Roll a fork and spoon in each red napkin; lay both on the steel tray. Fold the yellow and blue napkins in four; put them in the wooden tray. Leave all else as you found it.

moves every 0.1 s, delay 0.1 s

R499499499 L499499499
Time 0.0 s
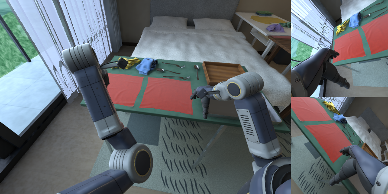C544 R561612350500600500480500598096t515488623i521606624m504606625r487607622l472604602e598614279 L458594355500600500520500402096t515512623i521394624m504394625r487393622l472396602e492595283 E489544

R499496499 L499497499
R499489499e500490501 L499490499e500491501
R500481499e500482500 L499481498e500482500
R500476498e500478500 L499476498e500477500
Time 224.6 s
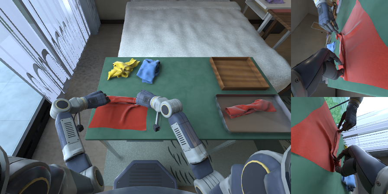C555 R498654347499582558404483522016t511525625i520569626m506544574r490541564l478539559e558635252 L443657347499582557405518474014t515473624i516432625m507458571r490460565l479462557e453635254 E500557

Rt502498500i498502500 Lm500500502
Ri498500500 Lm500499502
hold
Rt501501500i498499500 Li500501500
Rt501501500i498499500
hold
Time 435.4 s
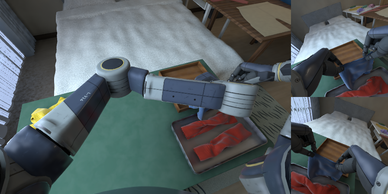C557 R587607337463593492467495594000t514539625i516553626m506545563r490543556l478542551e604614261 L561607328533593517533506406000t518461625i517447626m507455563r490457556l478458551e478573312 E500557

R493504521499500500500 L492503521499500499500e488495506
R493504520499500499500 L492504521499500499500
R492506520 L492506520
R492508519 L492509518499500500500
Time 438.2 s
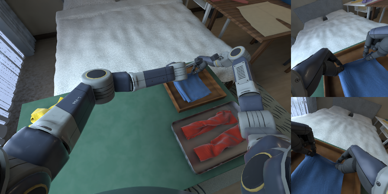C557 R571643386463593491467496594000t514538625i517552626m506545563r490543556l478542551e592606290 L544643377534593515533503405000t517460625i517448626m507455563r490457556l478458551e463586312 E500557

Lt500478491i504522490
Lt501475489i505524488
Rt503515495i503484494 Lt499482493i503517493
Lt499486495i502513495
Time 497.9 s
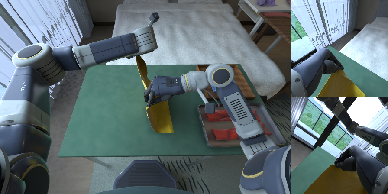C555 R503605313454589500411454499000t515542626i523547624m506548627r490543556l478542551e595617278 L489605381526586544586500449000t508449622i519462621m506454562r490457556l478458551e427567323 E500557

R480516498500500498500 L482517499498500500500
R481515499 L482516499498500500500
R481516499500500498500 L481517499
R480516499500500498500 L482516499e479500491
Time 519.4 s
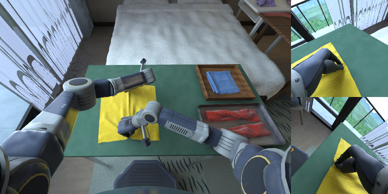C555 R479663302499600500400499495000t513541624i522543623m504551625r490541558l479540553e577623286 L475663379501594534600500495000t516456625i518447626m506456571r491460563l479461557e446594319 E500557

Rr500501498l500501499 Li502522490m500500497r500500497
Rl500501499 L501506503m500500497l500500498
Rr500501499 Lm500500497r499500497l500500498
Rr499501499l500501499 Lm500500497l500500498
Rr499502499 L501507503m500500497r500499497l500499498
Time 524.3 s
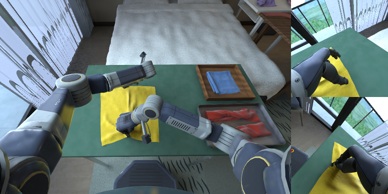C555 R479654302499600500400499494000t513542624i523544623m504551625r490543556l478542551e577621289 L475653378501595531600500495074t515497624i523409626m506407625r490460566l479461559e443590320 E500557

R500510503 L502506502494499500500t500487500i500511500m500512500
R500511504 L502507502493499500500t500486500i500511500m500512500
R499511504 L502506502493499500500t500489500i500511500m500512500
R499510503 L502506502494499500500t500499500i500501500m500502500e494495502
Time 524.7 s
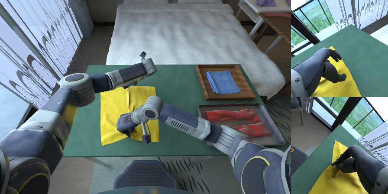C555 R479657303499600500400499494000t513542624i523544623m504551625r490543556l478542551e577622288 L475655377501598522600500497045t515482624i523423626m506423626r490460566l479461559e446590320 E500557

R500508502 L502506503496499500500t501493499i500504499m500504499r500500498l500500499
R500506502 L502505503497500500500t500497500i500504500m500503500r500500499l500500501
L502504503498500500500t500495499i500505499m500504499l501500500
Lt500500501i500502500m500502500r500500501l500500501
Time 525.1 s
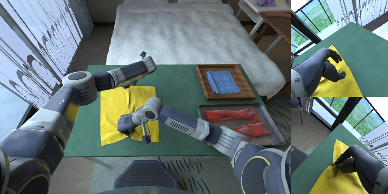C555 R479659303499600500400499494000t513542624i523544623m504551625r490543556l478542551e577622288 L475655376501598518600500498036t515478624i523427625m506427625r490460565l479461559e448589321 E500557

R499502502 Lt500495499i500502499m500503499r499500500l500500499
Lt500501500i500499500m500499500r500500501l500500501
Li500500501m500500501
Lm500499501
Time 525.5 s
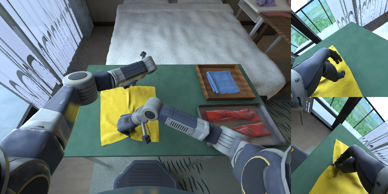C555 R479659303499600500400499494000t513542624i523544623m504551625r490543556l478542551e577622288 L475656376501598518600500498035t515477624i523428625m506428625r490460566l479461560e448589321 E500557

hold
Ll500500499
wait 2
L500504503499500500500
L499506503497499500500
L498508503496499501500
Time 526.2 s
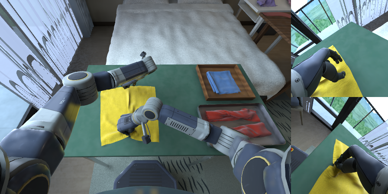C555 R479659303499600500400499494000t513542624i523544623m504551625r490543556l478542551e577622288 L475656376501599517600500498036t515478624i523428626m506428625r490460566l478461559e448589321 E500557

L498509503495499501500
L498510502494498501500
L497511502494498501500
L498512503496499500500
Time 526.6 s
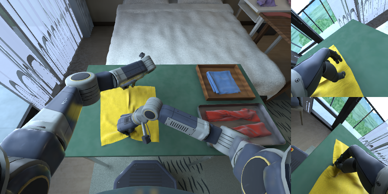C555 R479659303499600500400499494000t513542624i523544623m504551625r490543556l478542551e577622288 L473658375499600509600501500036t515478624i523428626m506428625r490460566l478461559e452589320 E500557

L500511504
L501510505
L501508505
hold
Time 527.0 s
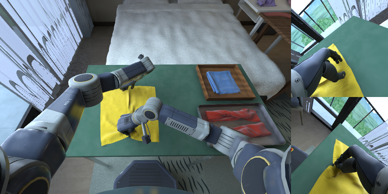C555 R479659303499600500400499494000t513542624i523544623m504551625r490543556l478542551e577622288 L472662375499600507600501501036t515478624i523428626m506428625r490460566l478461559e453591320 E500557

hold
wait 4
L502503504
hold
hold
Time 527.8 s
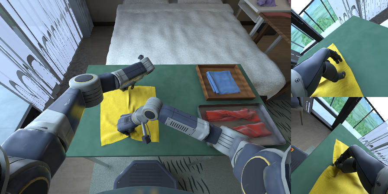C555 R479659303499600500400499494000t513542624i523544623m504551625r490543556l478542551e577622288 L472662375499600507600501501036t515478624i523428626m506428625r490460566l478461559e452591320 E500557

hold
L502505504
hold
L502506505
hold
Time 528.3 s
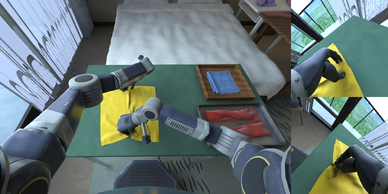C555 R479659303499600500400499494000t513542624i523544623m504551625r490543556l478542551e577622288 L472662375499600507600501501036t515478624i523428626m506428625r490460566l478461559e453591320 E500557

hold
L502505504
L502506504
hold
hold
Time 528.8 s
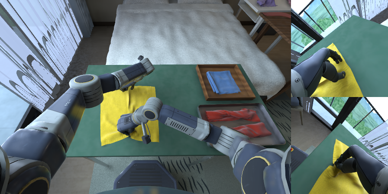C555 R479659303499600500400499494000t513542624i523544623m504551625r490543556l478542551e577622288 L472663375499600507600501501036t515478624i523428626m506428625r490460566l478461559e453591320 E500557

L502506505
hold
L503506505499500500500
hold
hold
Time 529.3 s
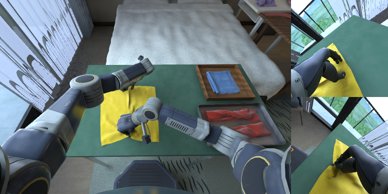C555 R479659303499600500400499494000t513542624i523544623m504551625r490543556l478542551e577622288 L472663375499600507600501501035t515478624i523428626m506428625r490460566l478461559e454591320 E500557

Lt500497500i500506499m500503500
Lt500496500m500504500
Li500506499m500504500
L502507504t500496500i500504500m500504500
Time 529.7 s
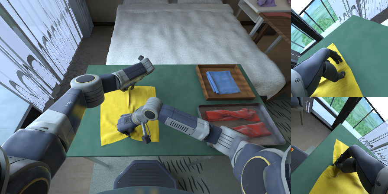C555 R479659303499600500400499494000t513542624i523544623m504551625r490543556l478542551e577622288 L472663375499600507600501501029t515476624i523433625m506431625r490460566l478461559e454591320 E500557

Lm500504500
L501506504t500497500i500503500m500504500
Lt500496500i500504500m500504500
Lm500504500
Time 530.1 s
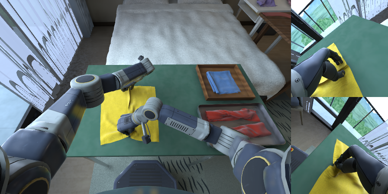C555 R479659303499600500400499494000t513542624i523544623m504551625r490543556l478542551e577622288 L472663375499600507600501501022t515473624i523437625m506436625r490460566l478461559e453591320 E500557

Lt500496500i500504500m500504500
Lt500496500i500504500m500504500
Lt500496500i500504500m500504500
Lt500496500i500504500m500504500
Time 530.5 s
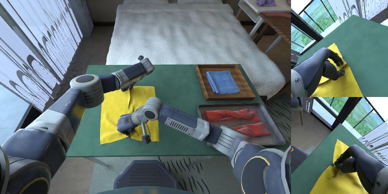C555 R479659303499600500400499494000t513542624i523544623m504551625r490543556l478542551e577622288 L472663375499600507600501501013t515469624i523442625m506441625r490460566l478461559e453591320 E500557

Lt500496500i500504500m500504500
Lt500496500i500504500m500504500
Lt500496500i500505500m500504500
Lt500496500i500505500m500504501
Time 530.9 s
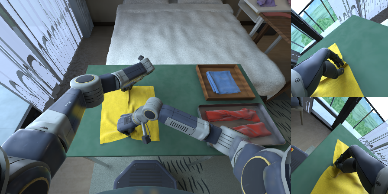C555 R479659303499600500400499494000t513542624i523544623m504551625r490543556l478542551e577622288 L472663375499600507600501501004t515465624i523447625m506446625r490460566l478461559e453591320 E500557

L502507505t500495500i500505499m500504500
L502507505t500494500i500505499m500504500
Lt500494500m500504500
L502506504t500497499i499501500m500501500
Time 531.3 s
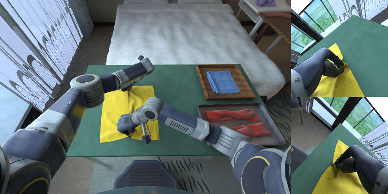C555 R479659303499600500400499494000t513542624i523544623m504551625r490543556l478542551e577622288 L472663375499600507600501501000t515463625i525450625m506449625r490460566l478461559e453591320 E500557

Lt501489496i498505498m500505498r500500499
L502507505t501481493i497509496m499508496r500500497l501500497
Lt502476491i496511496m499510495
Lr500500497
